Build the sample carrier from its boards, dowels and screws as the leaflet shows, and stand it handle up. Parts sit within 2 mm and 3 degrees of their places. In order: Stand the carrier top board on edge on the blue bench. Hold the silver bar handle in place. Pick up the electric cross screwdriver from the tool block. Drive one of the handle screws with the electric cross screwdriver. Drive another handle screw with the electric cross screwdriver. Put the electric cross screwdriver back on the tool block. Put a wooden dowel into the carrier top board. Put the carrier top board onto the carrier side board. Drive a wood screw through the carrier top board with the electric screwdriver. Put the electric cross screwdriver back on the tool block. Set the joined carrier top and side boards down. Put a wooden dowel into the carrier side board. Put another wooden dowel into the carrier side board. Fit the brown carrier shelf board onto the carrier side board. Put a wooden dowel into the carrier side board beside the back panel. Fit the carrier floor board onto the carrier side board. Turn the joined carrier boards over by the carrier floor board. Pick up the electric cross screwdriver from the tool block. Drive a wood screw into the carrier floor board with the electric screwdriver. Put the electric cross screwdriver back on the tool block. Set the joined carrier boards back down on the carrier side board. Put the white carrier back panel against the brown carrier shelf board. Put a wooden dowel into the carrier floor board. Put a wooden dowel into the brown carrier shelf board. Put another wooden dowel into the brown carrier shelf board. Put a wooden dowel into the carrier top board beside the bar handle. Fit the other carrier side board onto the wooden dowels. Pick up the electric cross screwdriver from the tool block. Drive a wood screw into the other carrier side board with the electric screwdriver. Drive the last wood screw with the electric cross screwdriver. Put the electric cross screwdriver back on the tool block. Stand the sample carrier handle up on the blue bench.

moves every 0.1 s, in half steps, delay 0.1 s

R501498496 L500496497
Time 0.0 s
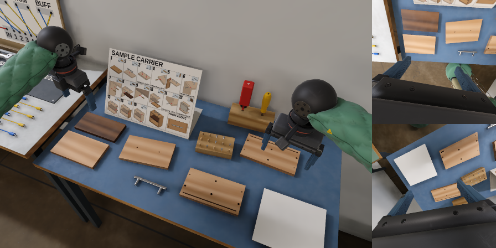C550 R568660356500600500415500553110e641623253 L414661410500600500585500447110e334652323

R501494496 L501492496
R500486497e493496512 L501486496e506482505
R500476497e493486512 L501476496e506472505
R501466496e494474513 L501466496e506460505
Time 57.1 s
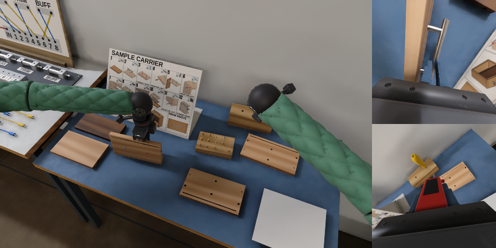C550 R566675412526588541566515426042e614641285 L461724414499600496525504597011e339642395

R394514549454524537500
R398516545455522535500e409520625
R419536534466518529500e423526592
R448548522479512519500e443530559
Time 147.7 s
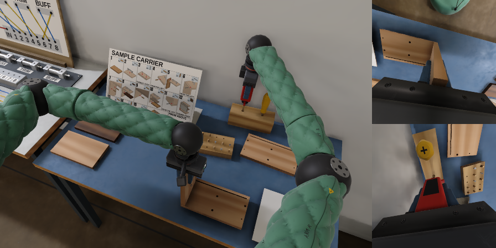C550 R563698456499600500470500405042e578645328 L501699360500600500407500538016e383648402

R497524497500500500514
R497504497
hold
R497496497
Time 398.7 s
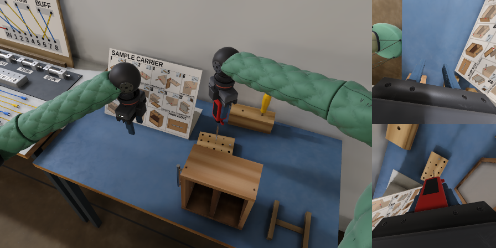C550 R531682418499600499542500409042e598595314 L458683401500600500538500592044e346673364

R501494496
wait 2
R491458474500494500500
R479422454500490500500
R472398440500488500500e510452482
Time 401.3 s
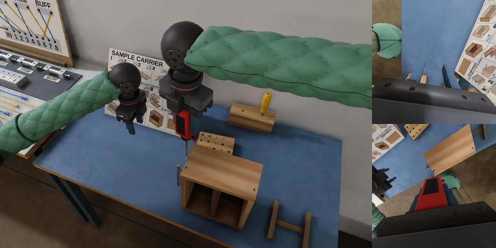C550 R500629357500600500580500439042e608562293 L458683401500600500538500592044e346673364

R501496496
R503504497
R503518500499500502500
R503526500
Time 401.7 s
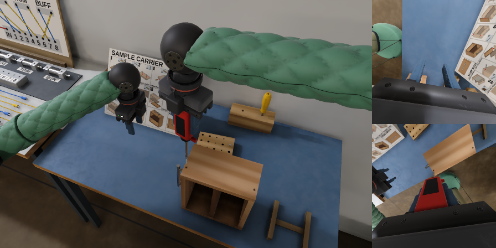C550 R500631357500600500580500439042e608563293 L458683401500600500538500592044e346673364

R501524498
R501518496
R501514496
R501514496e498514509
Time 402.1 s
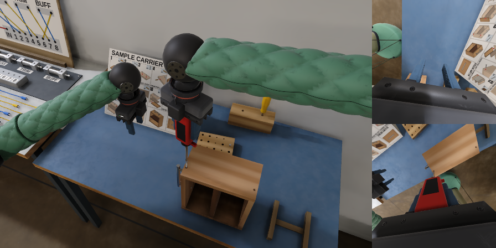C550 R500636358500600500580500439042e609566294 L458683401500600500538500592044e346673364

R501516496e497514510
R501514496e498512509
hold
R501498498
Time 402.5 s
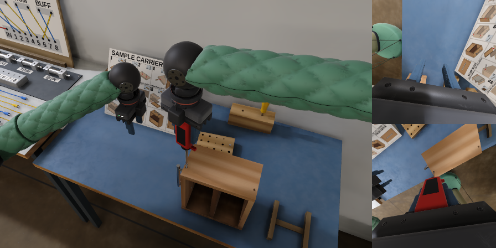C550 R500639357500600500580500439042e609567295 L458683401500600500538500592044e346673364

hold
hold
R501498496
R501504496
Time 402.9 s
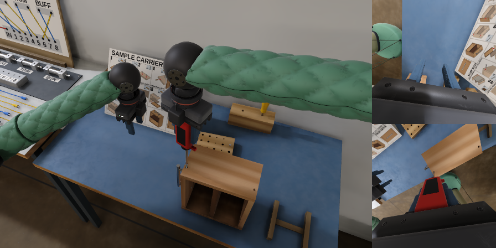C550 R500639358500600500580500439042e609567295 L458683401500600500538500592044e346673364

R501508496
R500510497
R500516497
R503518497
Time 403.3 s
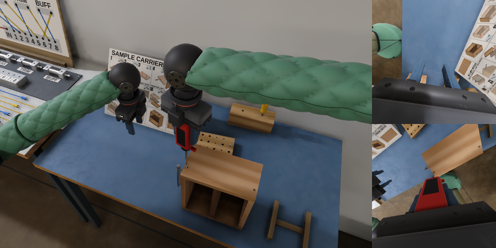C550 R500640358500600500580500440042e608568295 L457682401500600500538500592044e346673364

R503520497
R503522497
hold
hold
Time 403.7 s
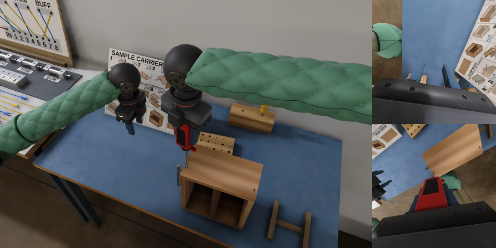C550 R500640358500600500580500440042e609568295 L458683401500600500538500592044e346673364

hold
R501522496
hold
hold
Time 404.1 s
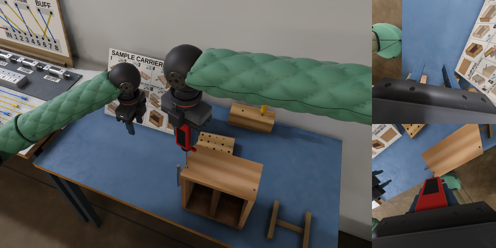C550 R500641358500600500580500440042e609568296 L458683401500600500538500592044e346673364

hold
hold
R501520496
R501520496
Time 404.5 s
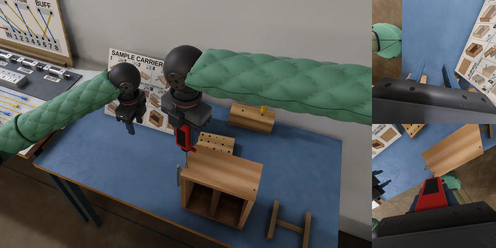C550 R500641358500600500580500440042e609568296 L458683401500600500538500592044e346673364

R501520496
R501520496
R501520496
R501520496
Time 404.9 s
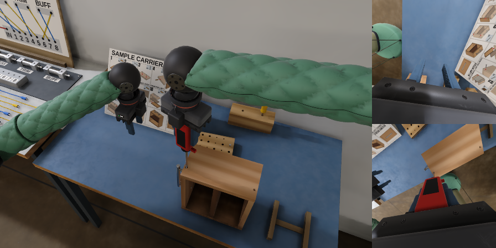C550 R500641358500600500580500440042e609569296 L458683401500600500538500592044e346673364

R501522496
hold
hold
hold
